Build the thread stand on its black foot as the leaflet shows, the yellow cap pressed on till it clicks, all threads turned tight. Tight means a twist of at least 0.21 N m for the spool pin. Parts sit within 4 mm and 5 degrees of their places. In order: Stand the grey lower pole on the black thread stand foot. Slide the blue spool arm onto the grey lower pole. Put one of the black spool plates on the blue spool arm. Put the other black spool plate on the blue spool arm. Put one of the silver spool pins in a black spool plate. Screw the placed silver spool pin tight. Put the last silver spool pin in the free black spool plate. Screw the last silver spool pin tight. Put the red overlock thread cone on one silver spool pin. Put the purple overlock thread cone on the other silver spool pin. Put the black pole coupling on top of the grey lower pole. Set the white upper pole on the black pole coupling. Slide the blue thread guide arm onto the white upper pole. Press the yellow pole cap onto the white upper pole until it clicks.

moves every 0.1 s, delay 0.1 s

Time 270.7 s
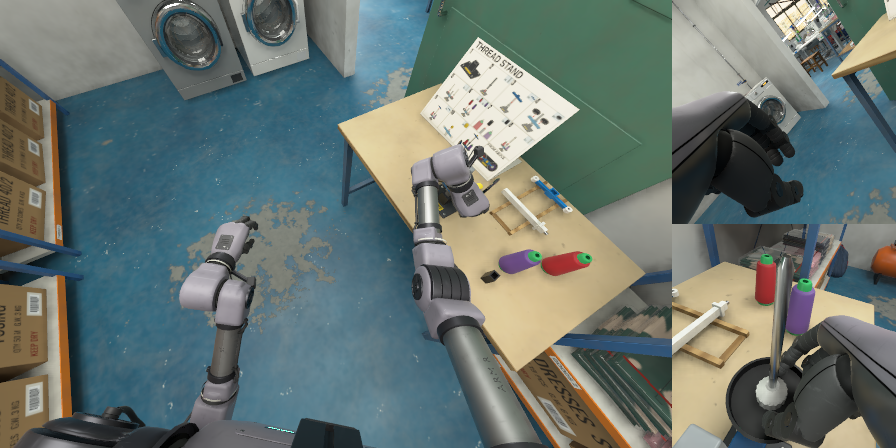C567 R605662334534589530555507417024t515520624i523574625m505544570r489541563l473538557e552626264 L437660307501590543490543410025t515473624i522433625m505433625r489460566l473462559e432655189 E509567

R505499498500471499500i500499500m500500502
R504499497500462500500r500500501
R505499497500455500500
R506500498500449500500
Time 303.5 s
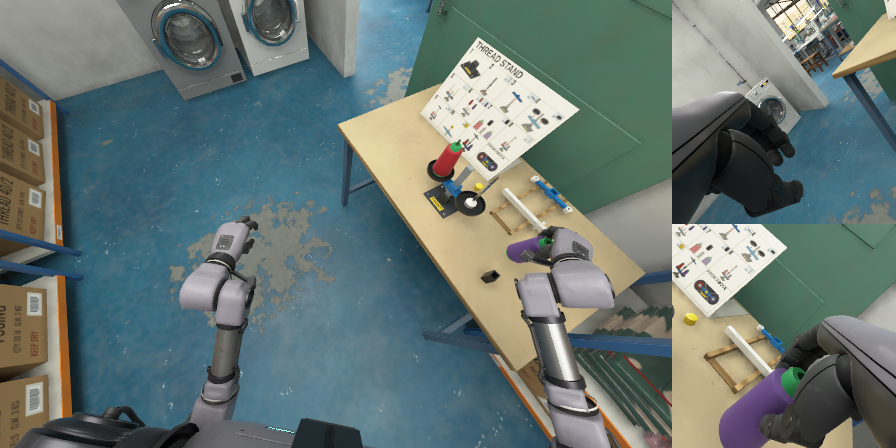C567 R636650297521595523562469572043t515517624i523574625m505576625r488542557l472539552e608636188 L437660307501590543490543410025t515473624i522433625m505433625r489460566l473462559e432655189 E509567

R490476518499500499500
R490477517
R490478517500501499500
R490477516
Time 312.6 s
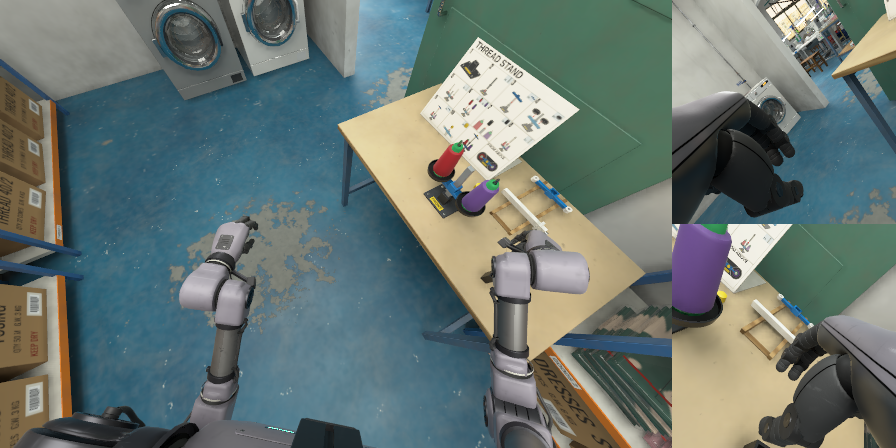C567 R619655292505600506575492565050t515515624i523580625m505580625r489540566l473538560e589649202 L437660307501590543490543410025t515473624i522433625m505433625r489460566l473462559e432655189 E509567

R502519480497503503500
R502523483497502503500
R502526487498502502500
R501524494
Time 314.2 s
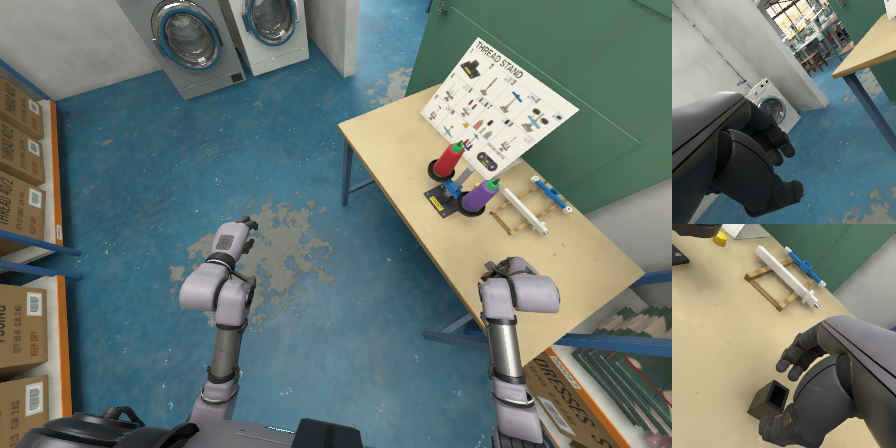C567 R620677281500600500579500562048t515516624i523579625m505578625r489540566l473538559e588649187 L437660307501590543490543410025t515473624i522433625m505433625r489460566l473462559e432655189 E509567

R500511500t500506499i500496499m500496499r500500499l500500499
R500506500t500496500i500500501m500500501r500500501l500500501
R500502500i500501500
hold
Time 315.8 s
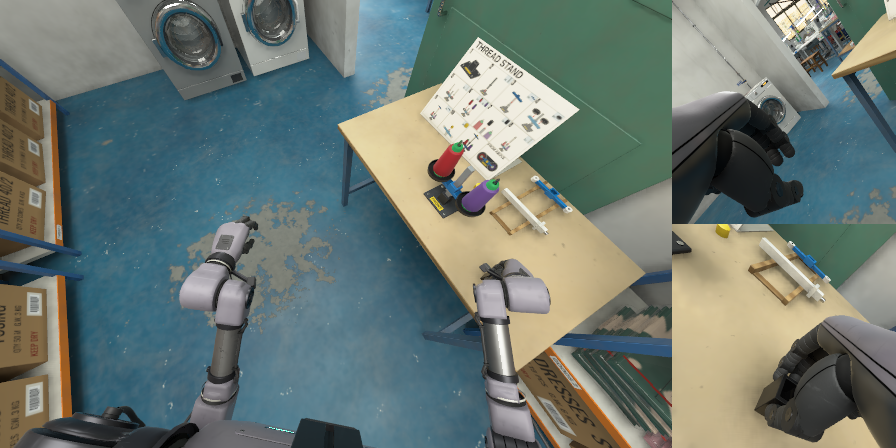C567 R620681281500600500579500562023t515528624i522566625m505566625r489540563l473538556e586650187 L437660307501590543490543410025t515473624i522433625m505433625r489460566l473462559e432655189 E509567

Rr500500497l500500498
R500497500
R500488501r500501497l500501498
R500478503500499500500
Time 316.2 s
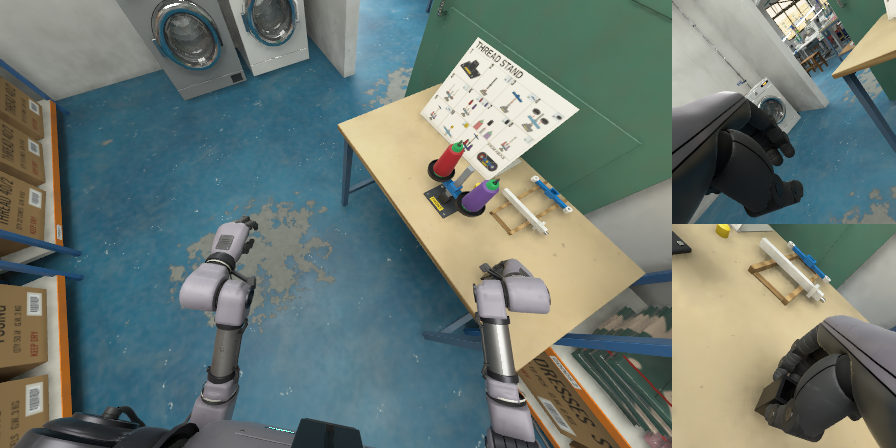C567 R620681281500600500579500562023t514527624i522565625m505565625r489540559l473538554e586650187 L437660307501590543490543410025t515473624i522433625m505433625r489460566l473462559e432655189 E509567

R501474509501497499500
R501474516501495499500t504530489r500501499l500501499
R501476521501494499500
R501477524501493499500
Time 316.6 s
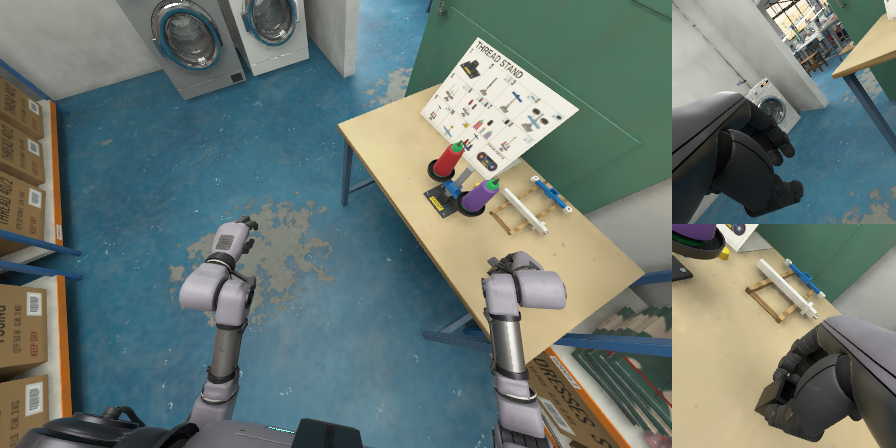C567 R620670285501600501576498565023t515527624i522565625m505565625r488541557l473539552e590648191 L437661307501590543490543410025t515473624i522433625m505433625r489460566l473462559e432655189 E509567

R502479524501492499500r500501499l500501499
R502479523502491498500
R503479522502491498500
R503479522502491498500
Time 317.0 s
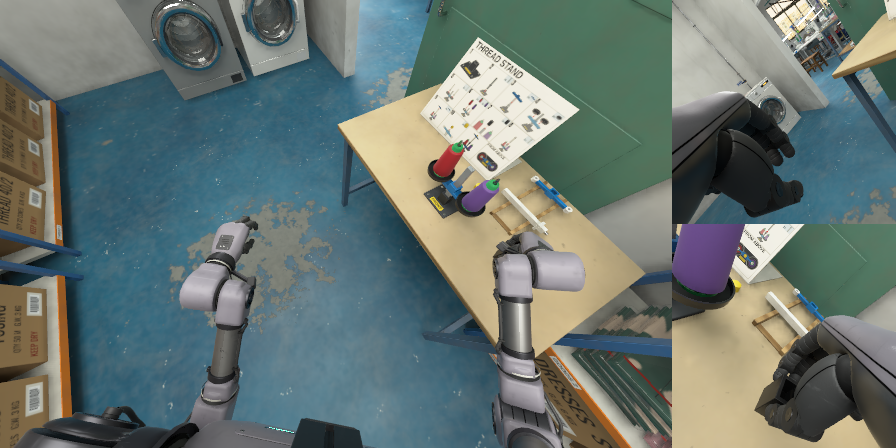C567 R621661296503600504568495574023t515527624i522565625m505565625r488543556l472540551e592647202 L437660307501590543490543410025t515473624i522433625m505433625r489460566l473462559e432655189 E509567

R503480522501490498500
R503480522501490498500
R503480521501490498500
R503481521501489498500
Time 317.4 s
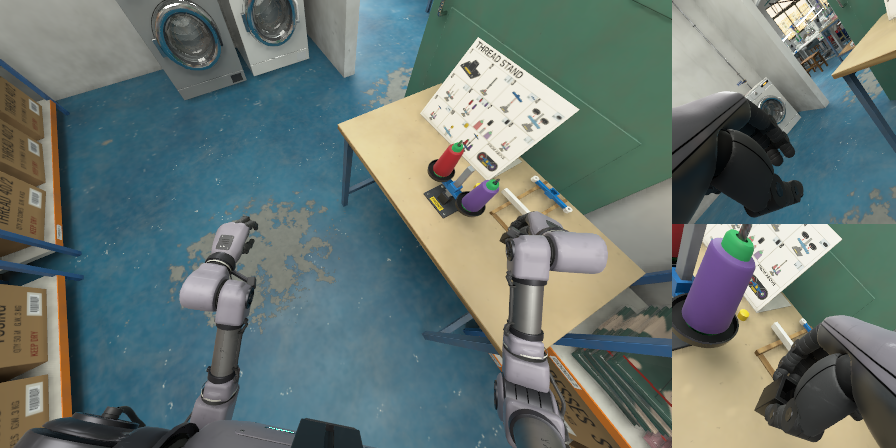C567 R622652306505600506556492583023t515527624i522565625m505565625r488543555l472540551e594645212 L437660307501590543490543410025t515473624i522433625m505433625r489460566l473462559e432655189 E509567

R503480521501488499500
R502480521501488499500
R501480520500489498500
R500480521500488498500
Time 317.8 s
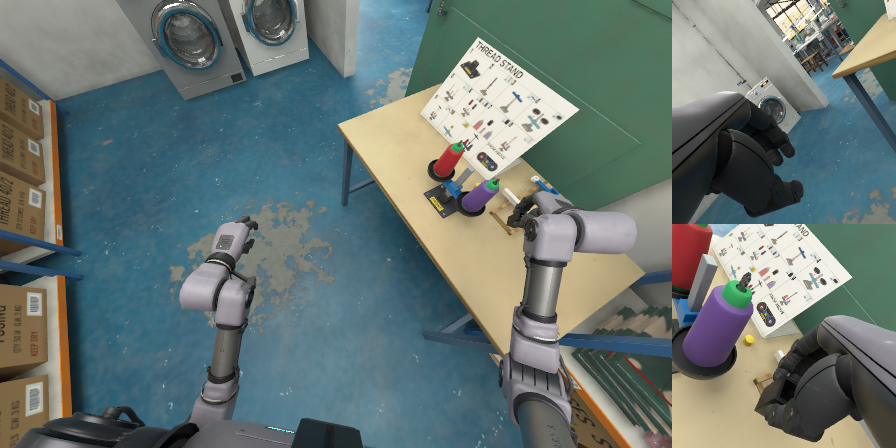C567 R624643315506600508540491591023t515527624i522565625m505565625r488543555l472540551e596640221 L437660307501590543490543410025t515473624i522433625m505433625r489460566l473462559e432655189 E509567

R499480521500488499500
R499480520500488499500
R497480521499488499500
R496481521499488500500
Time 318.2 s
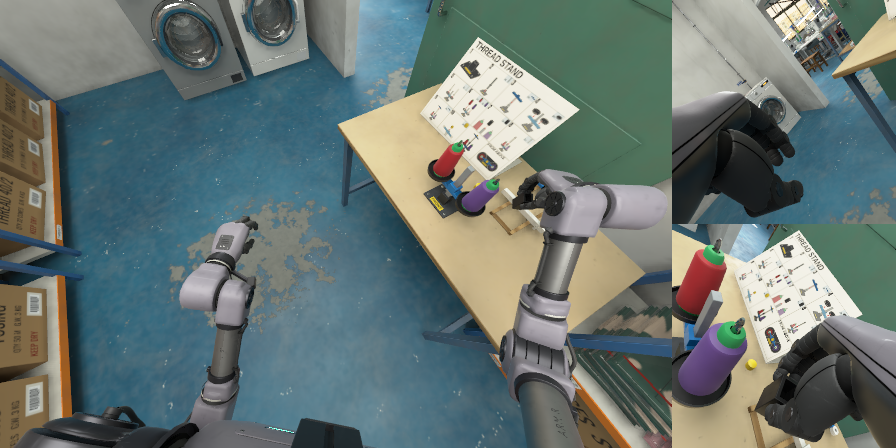C567 R623634324507599508522490597023t515527624i522565625m505565625r488543555l472540551e597634233 L437660307501590543490543410025t515473624i522433625m505433625r489460566l473462559e432655189 E509567

R494480521499487500500
R493481520499487499500
R491483520499487500500
R489484521499487500500
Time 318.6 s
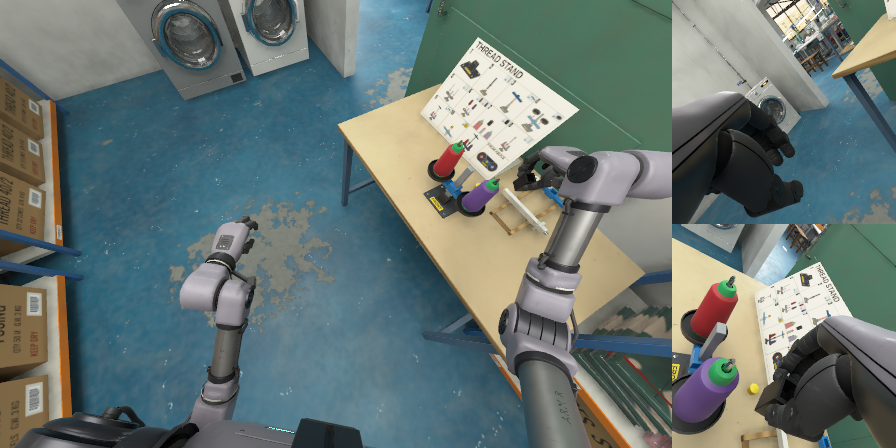C567 R621625334506600508502492600023t515527624i522565625m505565625r488543555l472540551e595627246 L437660307501590543490543410025t515473624i522433625m505433625r489460566l473462559e432655189 E509567

R486486521499487500500
R484488520498487500500
R481492519498486501500
R479496518498486501500
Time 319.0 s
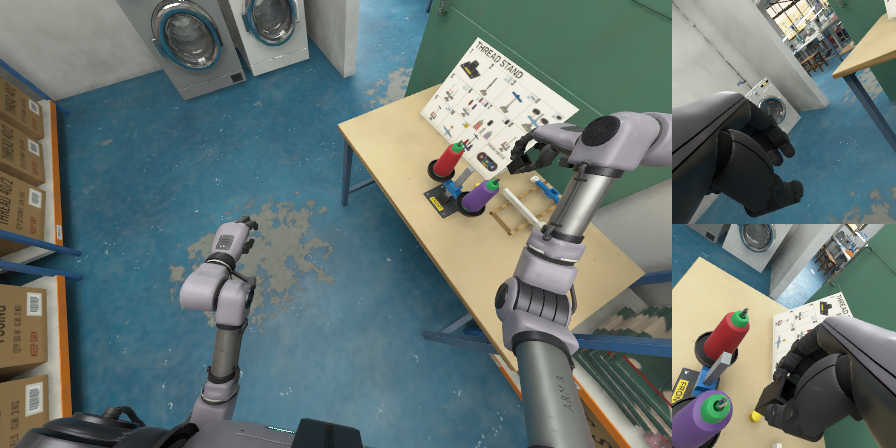C567 R615619343504600506482495598023t515527624i522565625m505565625r488543555l472540551e590618257 L437660307501590543490543410025t515473624i522433625m505433625r489460566l473462559e432655189 E509567

R477500516498486501500
R475504514498486502500
R475510510498488502500
R478514507498491502500
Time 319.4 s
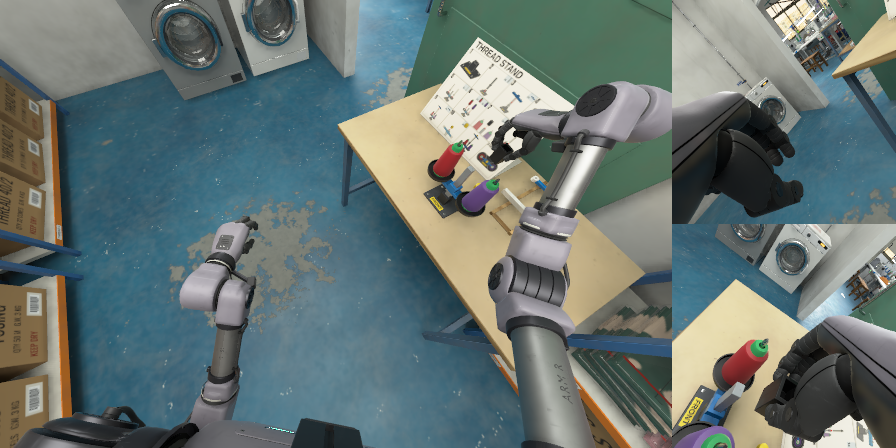C567 R605619350501600503461497592023t515527624i522565625m505565625r488543555l472540551e585611265 L437660307501590543490543410025t515473624i522433625m505433625r489460566l473462559e432655189 E509567

R486516505499494501500
R493515503500497500500
R498510500500499500500
Rt505530489
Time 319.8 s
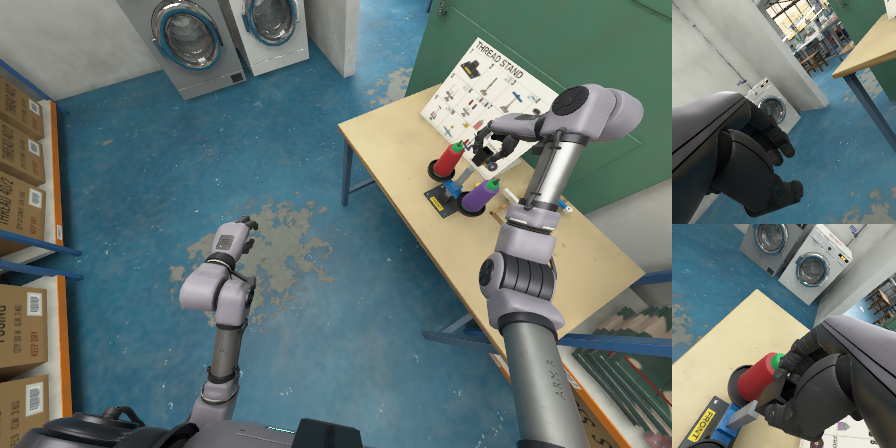C567 R598626352499600501452498588023t515527624i522565625m505565625r488543555l472540551e581612266 L437660307501590543490543410025t515473624i522433625m505433625r489460566l473462559e432655189 E509567

R501500500
hold
hold
hold
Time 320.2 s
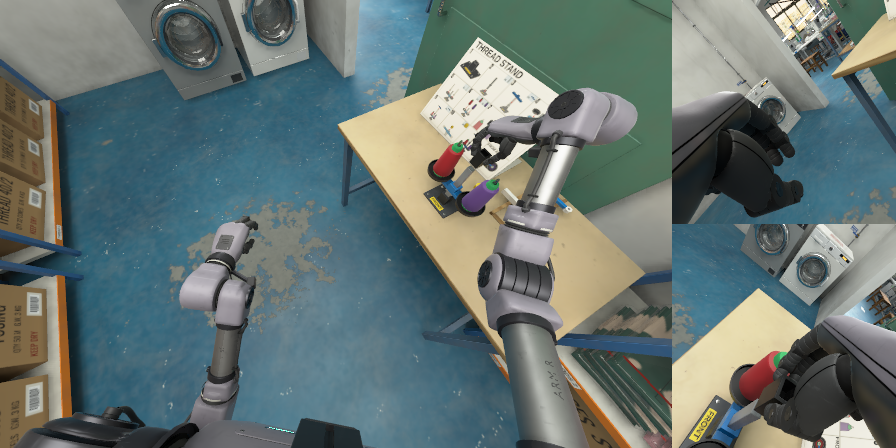C567 R598627352499600501452498588023t516527624i522565625m505565625r488543555l472540551e581612266 L437660307501590543490543410025t515473624i522433625m505433625r489460566l473462559e432655189 E509567

R500504500
R500508500499499501500
R500510500499498501500
R500508501
R500506500
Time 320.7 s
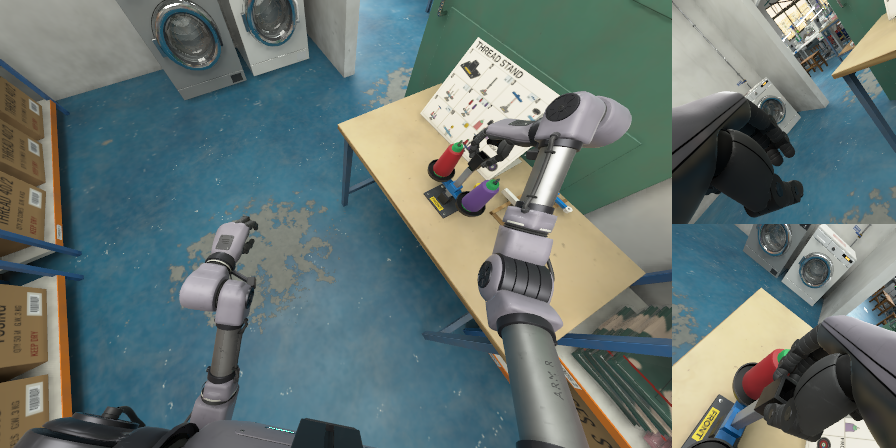C567 R598629352498600500451499587023t516527624i522565625m505565625r488543555l472540551e581613266 L437660307501590543490543410025t515473624i522433625m505433625r489460566l473462559e432655189 E509567

hold
hold
hold
R500500500499500500500
R500501500499499500500
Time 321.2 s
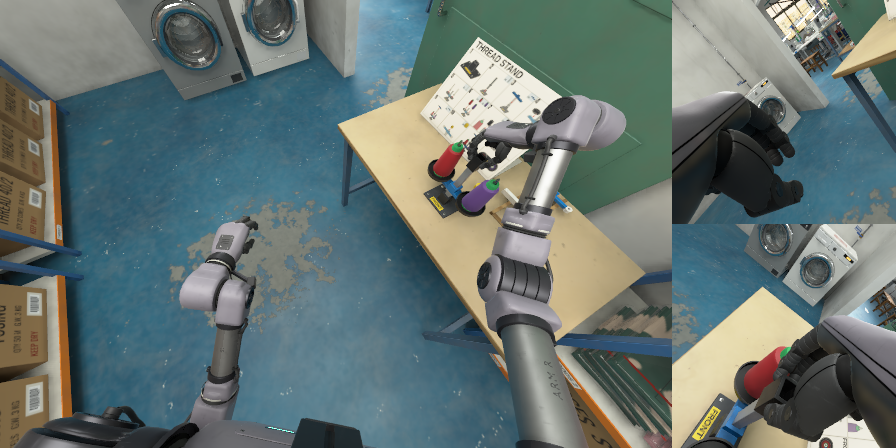C567 R598631352498600500450499587023t516527624i522565625m505565625r488543555l472540551e581613265 L437660307501590543490543410025t515473624i522433625m505433625r489460566l473462559e432655189 E509567

R500502501
R501504500
R500505500
R500505500
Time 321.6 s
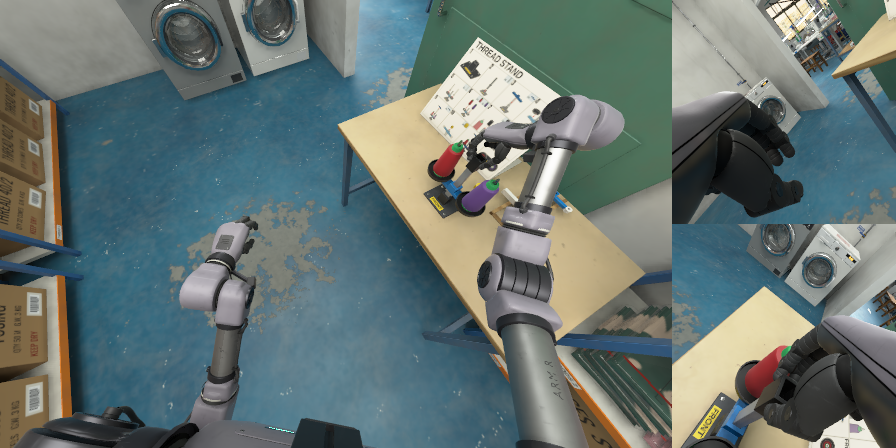C567 R598632352498600500450499586023t516527624i522565625m505565625r488543555l472540551e581613265 L437660307501590543490543410025t515473624i522433625m505433625r489460566l473462559e432655189 E509567

R500505500
R500505500500500499500
R500505500
R500504500500500500500
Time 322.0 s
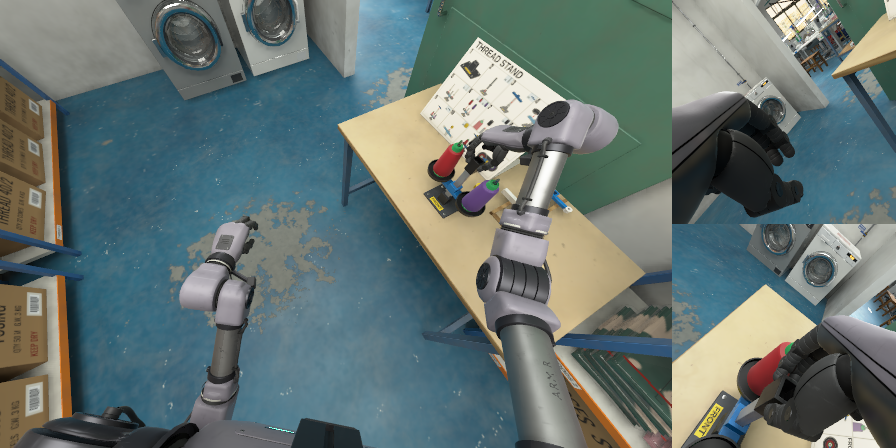C567 R598634352499600499450500586023t516527624i522565625m505565625r488543555l472540551e581614265 L437660307501590543490543410025t515473624i522433625m505433625r489460566l473462559e432655189 E509567

R500504500t503530489
R500505500
R500505500
R500505500
